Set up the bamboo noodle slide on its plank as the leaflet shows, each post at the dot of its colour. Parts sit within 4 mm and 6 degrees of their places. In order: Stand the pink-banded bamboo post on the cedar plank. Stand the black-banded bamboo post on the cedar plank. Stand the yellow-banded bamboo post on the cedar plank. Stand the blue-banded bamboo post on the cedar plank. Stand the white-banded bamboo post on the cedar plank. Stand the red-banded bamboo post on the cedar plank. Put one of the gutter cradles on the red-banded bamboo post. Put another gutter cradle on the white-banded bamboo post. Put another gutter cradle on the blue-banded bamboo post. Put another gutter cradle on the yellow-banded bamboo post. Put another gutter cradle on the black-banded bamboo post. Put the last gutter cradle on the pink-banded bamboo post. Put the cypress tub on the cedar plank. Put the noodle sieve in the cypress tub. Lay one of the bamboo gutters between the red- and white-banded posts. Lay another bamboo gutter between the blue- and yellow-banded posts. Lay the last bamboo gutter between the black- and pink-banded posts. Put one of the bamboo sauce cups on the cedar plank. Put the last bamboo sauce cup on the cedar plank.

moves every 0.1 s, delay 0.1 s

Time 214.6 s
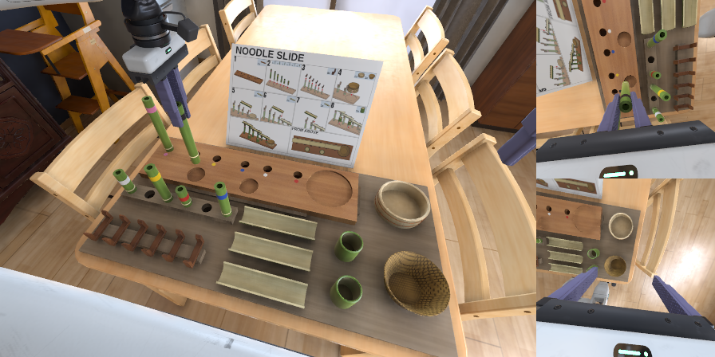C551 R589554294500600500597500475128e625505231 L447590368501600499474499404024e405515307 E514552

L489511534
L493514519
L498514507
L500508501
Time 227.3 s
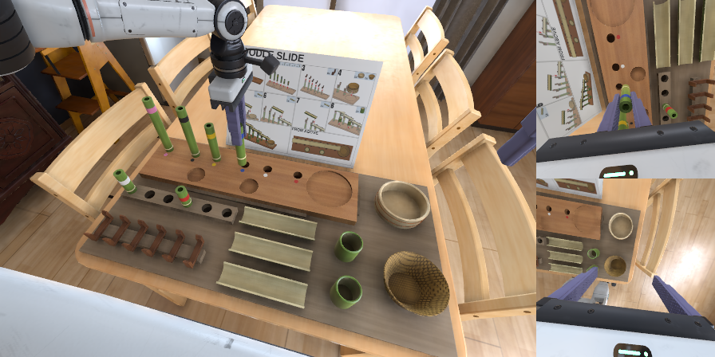C551 R589554294500600500597500476128e625505231 L482605365500600498474498403024e429523316 E514552

L501513505
L500508501
L500503500
hold
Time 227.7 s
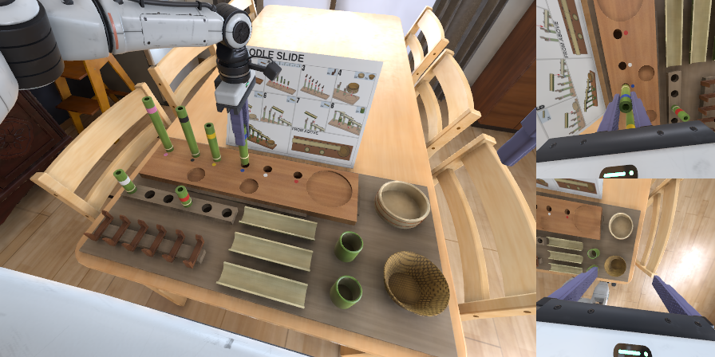C551 R589554294500600500597500476128e625505231 L482609367500600500474500403024e430526316 E514552

hold
hold
L500504500
L500509499
L500512499
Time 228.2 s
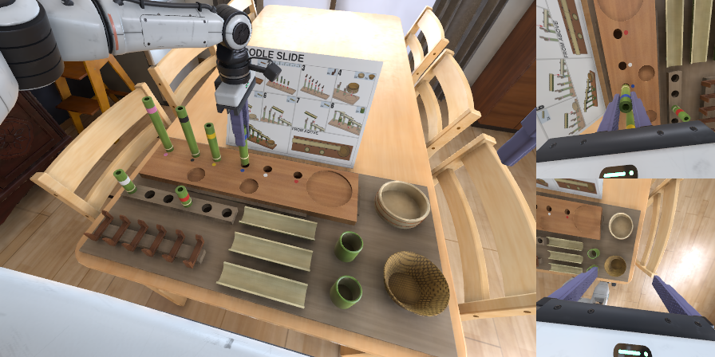C551 R589554294500600500597500475128e625505232 L482611367500600500474500403024e430527316 E514552

L500512500
L500511501
L500510500500500500526
hold
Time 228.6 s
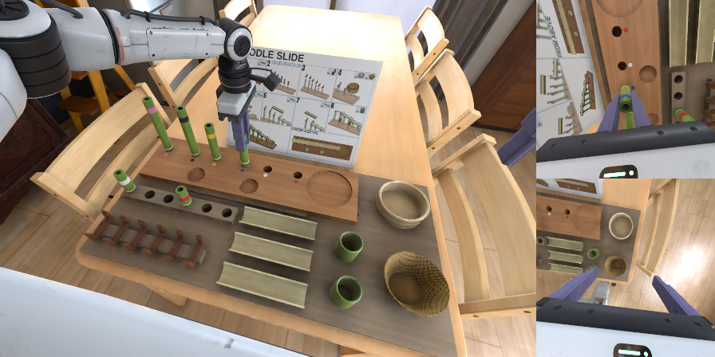C551 R589554294500600500597500475128e625505231 L482616367500600499474499403024e430529317 E514552

hold
hold
hold
L500500500
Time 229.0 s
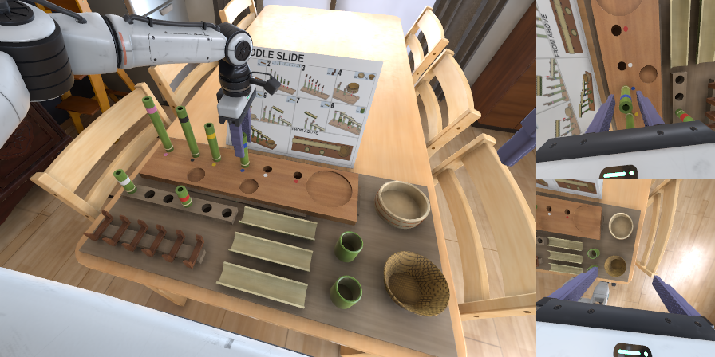C551 R589554294500600500597500475128e625505231 L482617367500600500474499403050e430530317 E514552

hold
hold
L500490500e499492499
L499479500e497485498
L496467499e492480496
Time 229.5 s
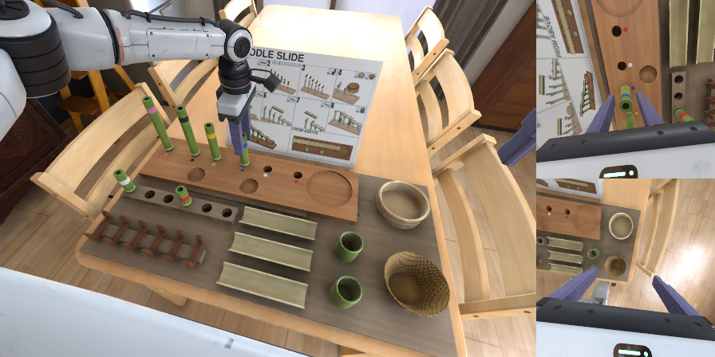C551 R589554294500600500597500475128e625505231 L482612367500600500474500403050e430526316 E514552

L491460497500500500500
L480459494
L467464490
L457475487
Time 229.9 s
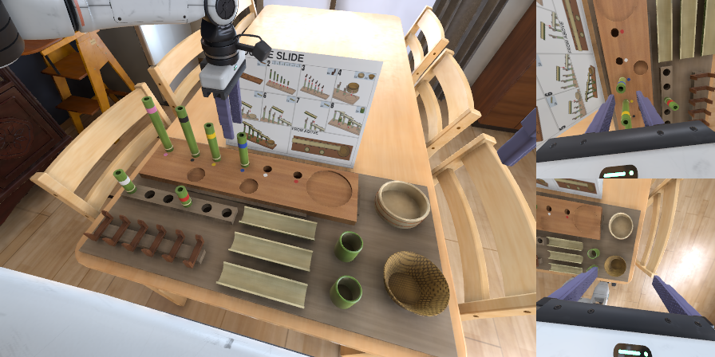C551 R589554294500600500597500476128e625505232 L473595364500600501474501403050e419518313 E514552

L451486486e456492482
L449496485e456496479
L449502484e457502477
L448508485e460506476
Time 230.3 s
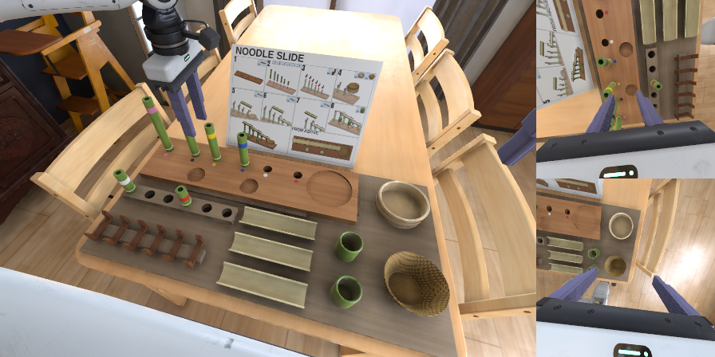C551 R589554294500600500597500475128e625505232 L451592358501600501474501403050e399516304 E514552

L449511485
L450514485
L451517485
L452521486
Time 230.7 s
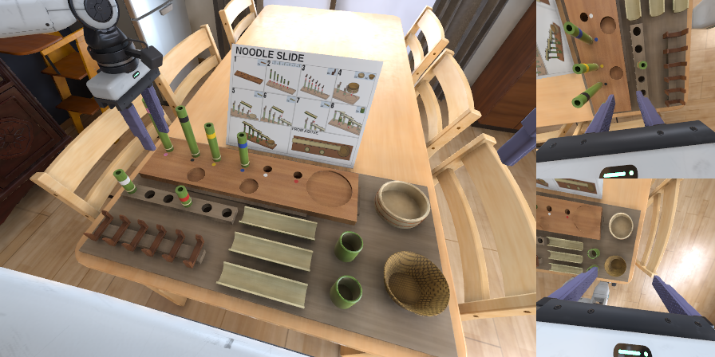C551 R589554294500600500597500475128e625505231 L429598352501600500474500403050e383521292 E514552

L454524487
L457529487
L461533488e485511480
L471537492
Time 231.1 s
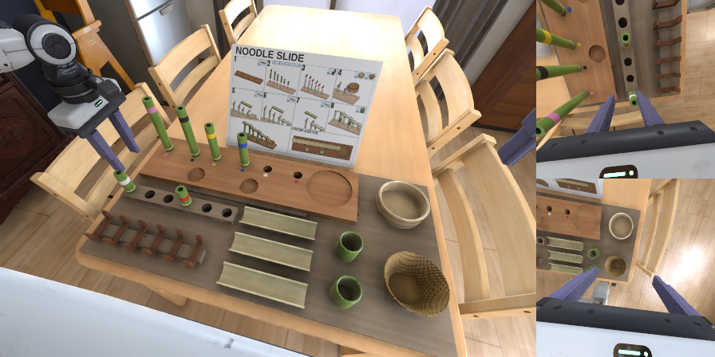C551 R589554294500600500597500475128e625505231 L410611346500600500474500403050e374528282 E514552

L482538496
L491532497
L497522499
L500515500501500500500
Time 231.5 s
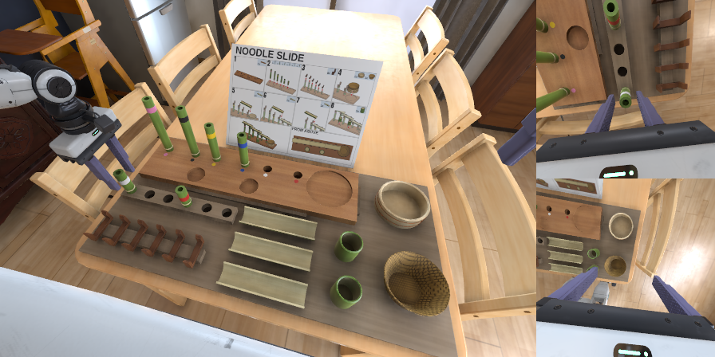C551 R589554294500600500597500475128e625505231 L405624344500600500474500403050e374531281 E514552

L501511501
hold
L500501500
hold
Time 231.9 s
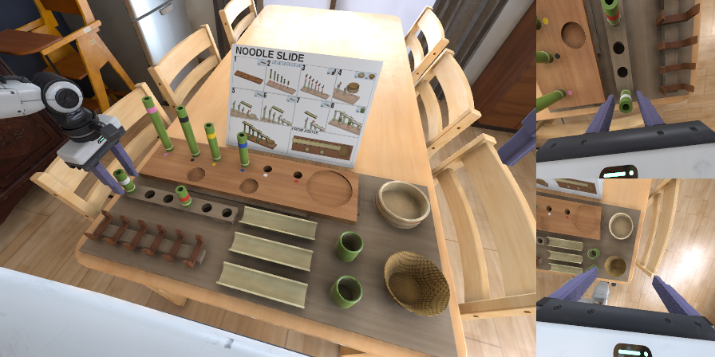C551 R589554294500600500597500475128e625505231 L405627345500600500474500403050e374531282 E514552

hold
L500500500500500500460
L500500500500500500460
L500500500500500500460
hold
L500500500500500500465
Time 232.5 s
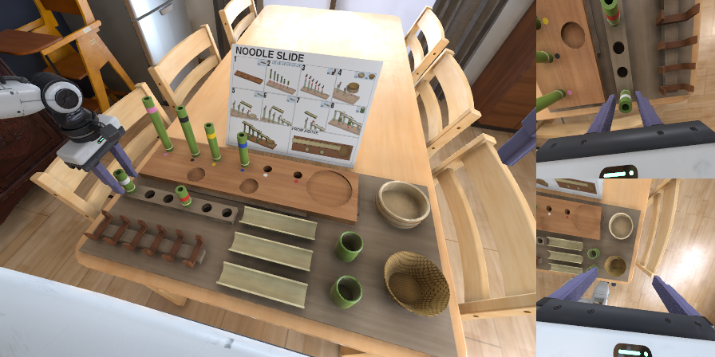C551 R589554294500600500597500476128e625505232 L405627345500600500474500403025e374531282 E514552

hold
L500498500
L500487500
L502474500
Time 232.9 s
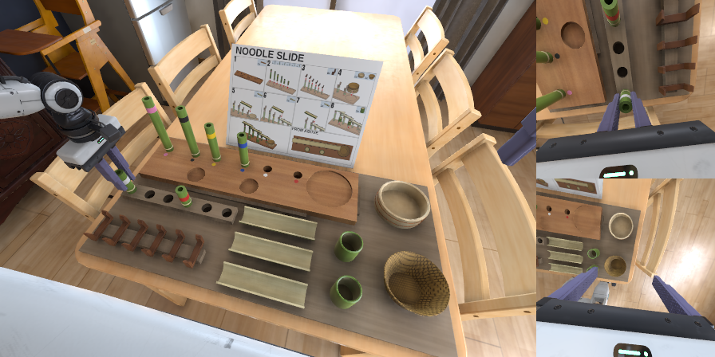C551 R589554294500600500597500476128e625505231 L405626344500600500474500403024e373531281 E514552

L511469496
L522470492
L534474491
L543479491
